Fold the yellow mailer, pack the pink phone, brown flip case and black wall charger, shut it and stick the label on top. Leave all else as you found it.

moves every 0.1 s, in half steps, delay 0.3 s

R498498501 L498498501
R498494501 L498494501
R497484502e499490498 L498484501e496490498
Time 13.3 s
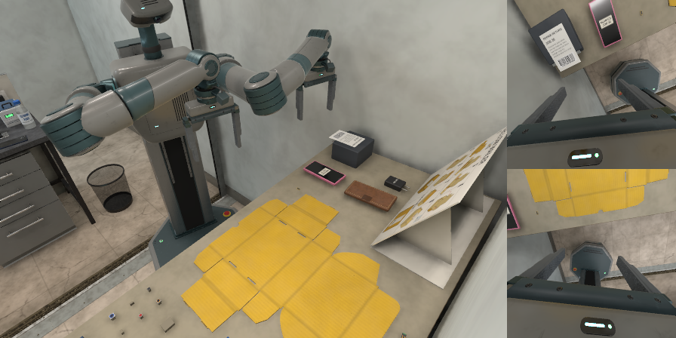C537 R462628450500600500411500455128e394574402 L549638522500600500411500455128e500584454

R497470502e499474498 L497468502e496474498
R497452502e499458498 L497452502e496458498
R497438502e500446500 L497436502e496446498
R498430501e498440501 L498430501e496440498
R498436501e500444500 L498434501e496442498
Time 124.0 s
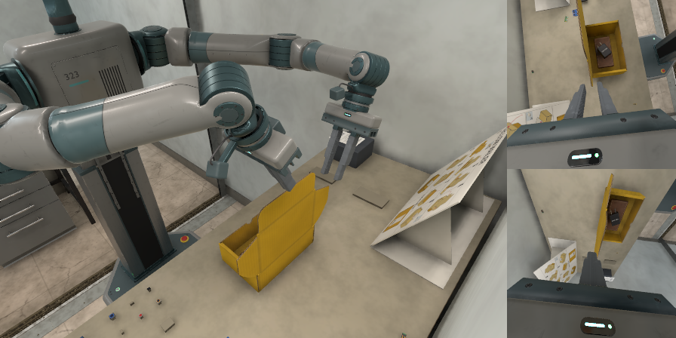C537 R509600372534588532432500573000e401552352 L540625409469591473432499573029e518570501

R525510527 L475558483
R534514533 L474564481
R535516535 L480556484
R535514535 L482540488
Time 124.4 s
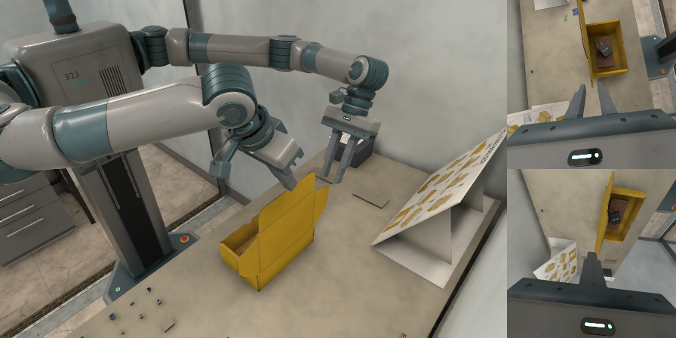C537 R511601373534588532432500573000e402553353 L539628408470591473432499573029e518571501

R532516534 L486526493500500500488
R532516534
R530520535 L494504499500500500483
R527526535
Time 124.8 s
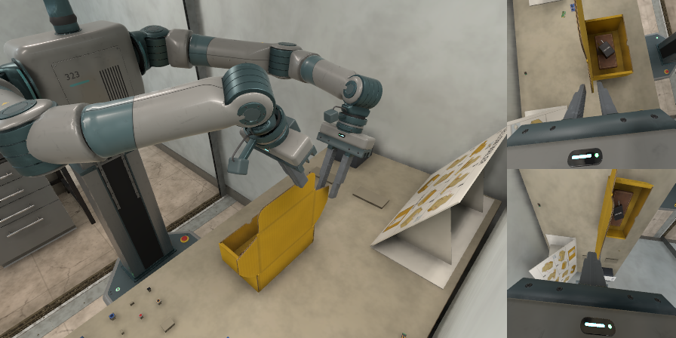C537 R516603378534588532432500573000e407554358 L536637405469591473432499573029e517577499

R524532532
R517538530
R509532528 L497498499499500498500
R493520526
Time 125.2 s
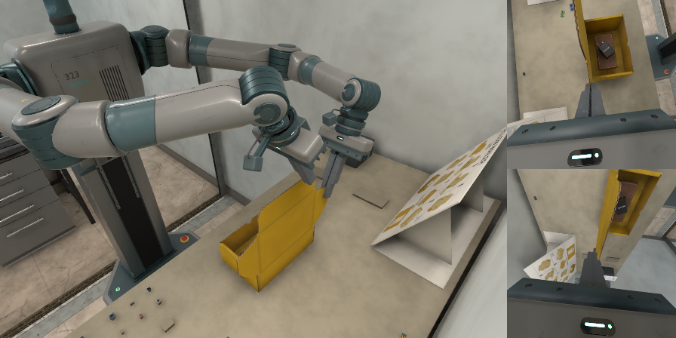C537 R522607384534588532432500573000e413555364 L536638405469591473432498573002e517578499

R481508526
R474500526
R470502527
R464510533
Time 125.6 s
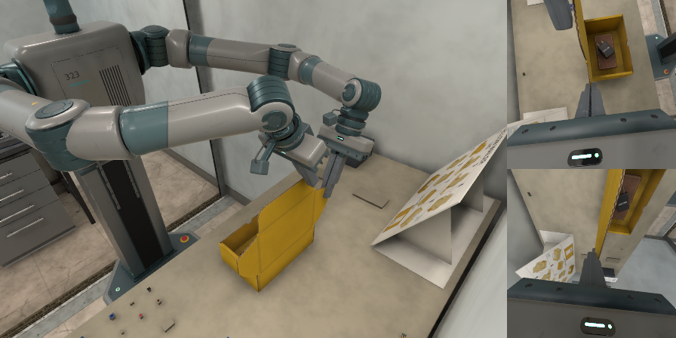C537 R524612388534588532432500573000e415558366 L536638405469591473432498573002e517578499

R462522537
R461536540e479514478
R464550536
R469562530
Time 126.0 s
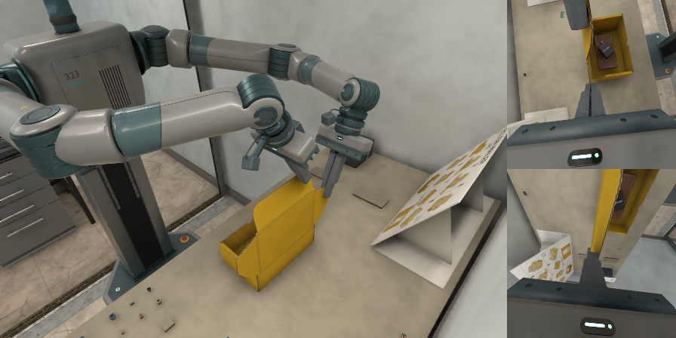C537 R520612392535588531432501574000e412558362 L535638405470591473433500574002e517578499

R473568525
R477566520
R484562513
R493560504
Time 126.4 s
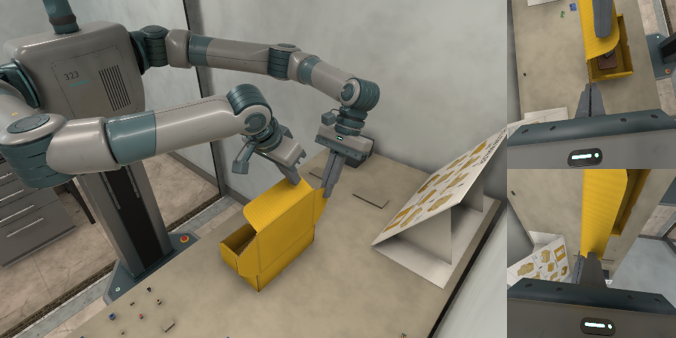C537 R515619398535588532432501574000e408560358 L535638405470591473432499573002e517578499

R499552498
R501538497
R492508498
R473476503
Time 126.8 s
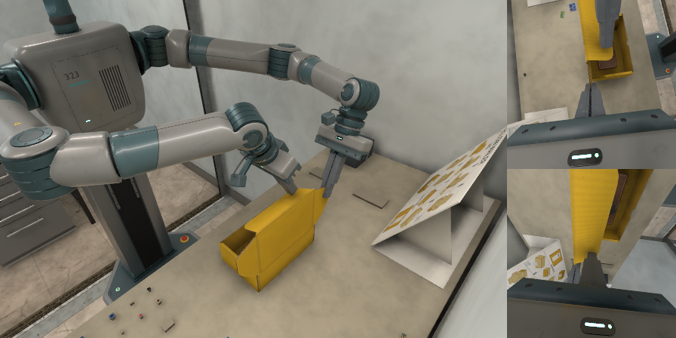C537 R514628399536588532432501574000e407565357 L535638405470591473432500574002e517578499

R456440491
R442410469
R432410439
R426430419498500501500
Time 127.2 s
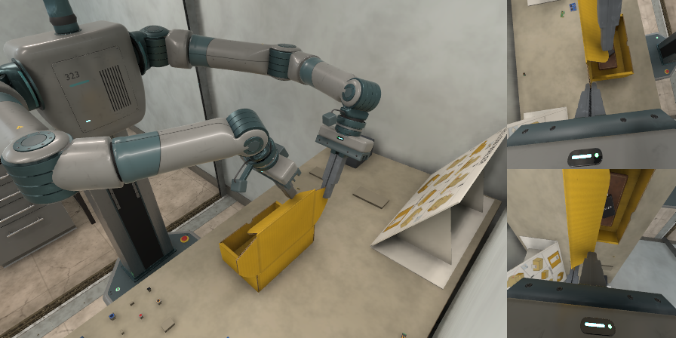C537 R512629399535588532432500573000e407567356 L536638405469591473432498573002e517578499

R420458407499500503500
R416474397498500504500
R412484390498500504516
R410492384498498504500
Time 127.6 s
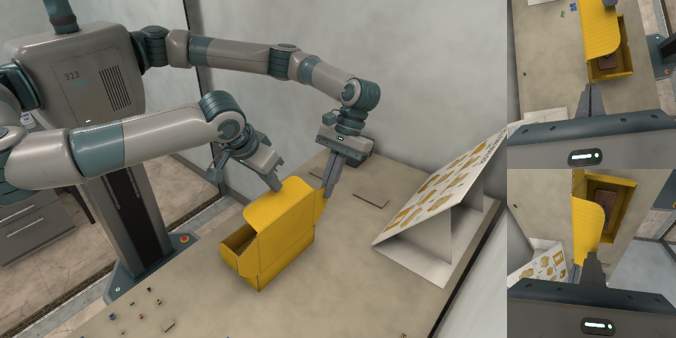C537 R504618392535588532432501574000e398560348 L536638405469591473432499573002e517578499

R417510384498500504527
R427534388
R439558399499500506516
R452578412e467538483
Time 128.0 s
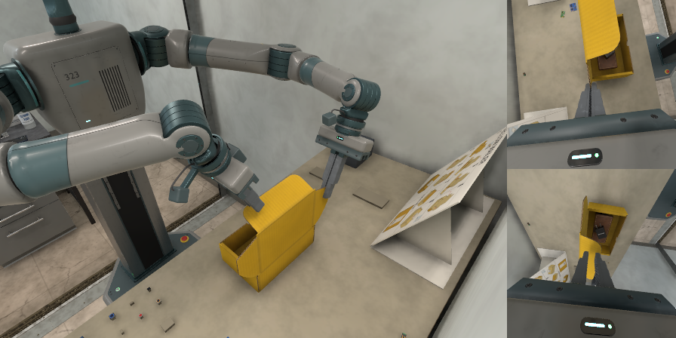C537 R489615373533589530432500574031e384559339 L536638405469591473432499573002e517578499

R470584439498500504500e487540494 Le498500489
R489588469498500504500
R504578495
R511566510497500502500
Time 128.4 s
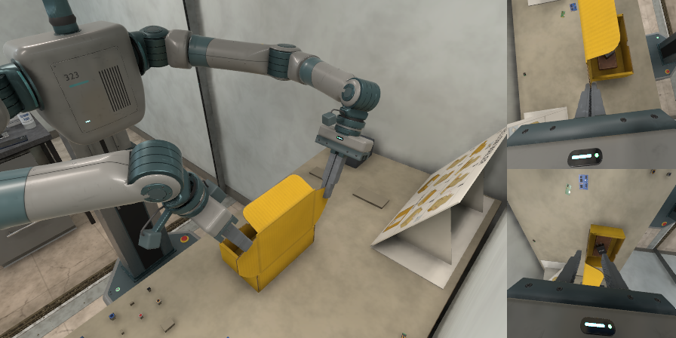C537 R481622359532590530432499573050e374563334 L536638405469591473432499573002e517578499

R512546511497500502475
R511526502
R508510497
hold
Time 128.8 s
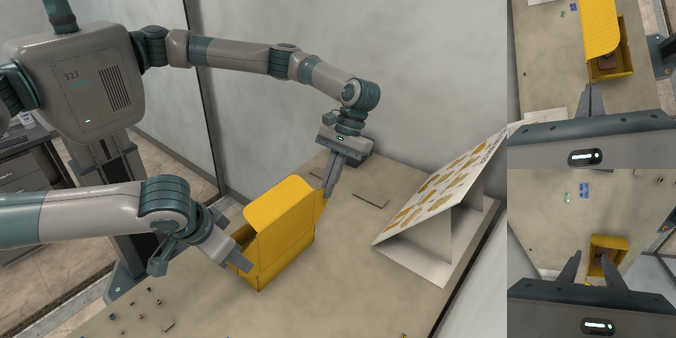C537 R481636355530591529432499573047e375569334 L536638405469591473432499573002e517578499

hold
hold
R498498501500500500475
hold
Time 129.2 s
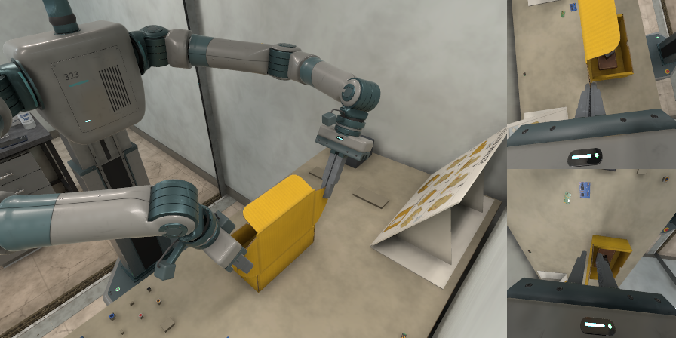C537 R482639355529591529432499573025e377571336 L536638405469591473432499573002e517578499

hold
hold
hold
hold
